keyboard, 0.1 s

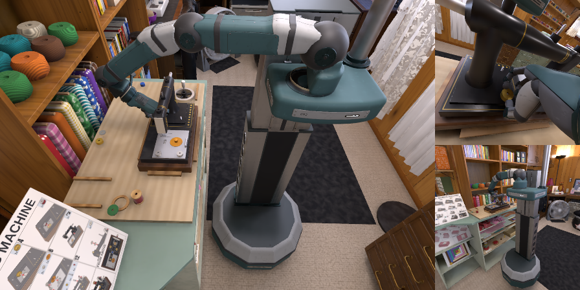R -220 653 711, 19 96 21, 87 -7 -48, 6, tips 6 32 107, 29 60 108, 6 45 69. Base. Camera 1606, 2 75 66, 100 -2 0

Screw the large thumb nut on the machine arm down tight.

> x6 thumb 2 -1 -1
